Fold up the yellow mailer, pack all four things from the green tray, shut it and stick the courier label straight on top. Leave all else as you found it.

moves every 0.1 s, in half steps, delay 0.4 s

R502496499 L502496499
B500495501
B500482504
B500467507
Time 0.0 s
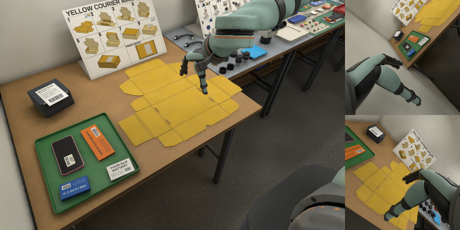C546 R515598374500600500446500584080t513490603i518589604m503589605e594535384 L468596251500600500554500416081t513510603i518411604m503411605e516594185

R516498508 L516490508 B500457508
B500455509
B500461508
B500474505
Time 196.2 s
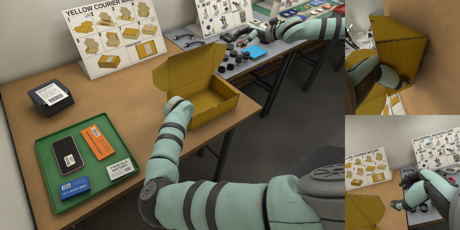C546 R566616462416552488486500599040t512513604i518565606m503566605e668578411 L504655403451570552422492437005t514468604i518451605m504450605e493613297

Lt500493498i500504499 B529513501
Li500504499 B515506500
hold
Li500505498
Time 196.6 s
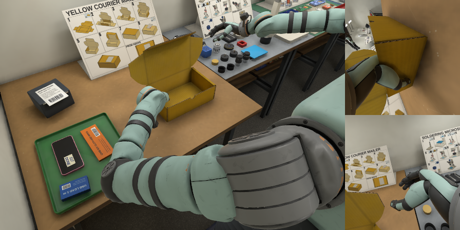C546 R542617476416553487485501599040t512513604i518565606m503566605e649578423 L481656417452571551423493437005t513469604i518451605m503450605e475613308

hold
hold
Lt501492497
Lt500491496
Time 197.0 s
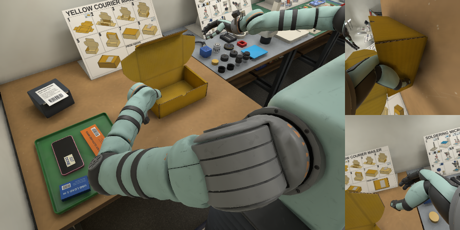C546 R538616479416553487485500599040t512513604i518565606m503566605e643578428 L476656419451571551423493437006t513469604i518451605m503450605e467613312

Lt500490496i499506498m500502499
Lt500490496m500503499
Lt501486495i499509497m500504499
L501498498500500500500
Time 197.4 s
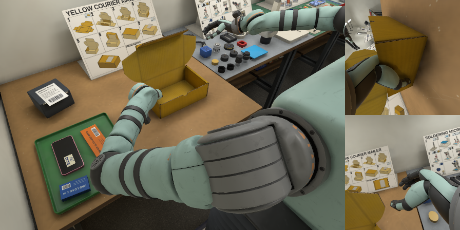C546 R538617479416553487485500599040t512513604i518565606m503566605e642578428 L476656420451571552423493437006t514469604i518451605m503450605e468613312

Lt500494498i500504499m500502499
Lt500501500i500499500m500499500
Li500498500m500498500
Lt500502500i500498500m500498500
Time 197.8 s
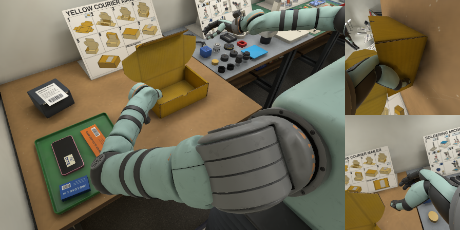C546 R538617479416553487485500599040t512513604i518565606m503566605e642578428 L476656419451571551423492437005t514468603i518451605m503450605e468613312

Lt500502500i500498500m500497500
Lt500504500i500496500m500496500
Lt500507500i500495500m500495500
Lt500509500i500495500
Lt500508500
L499498498t499506500
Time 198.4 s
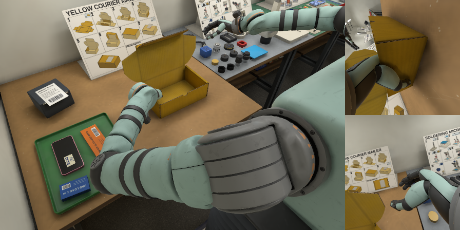C546 R538617479416553487485500599040t512513604i518565606m503566605e642578428 L476656419451571551423492437010t513471604i518448605m503448605e467612312

Lt499504501
Lt499504501i499498500m500498500
L504476491500506494500
L509448480496512484500t500502500i500497500m500497500
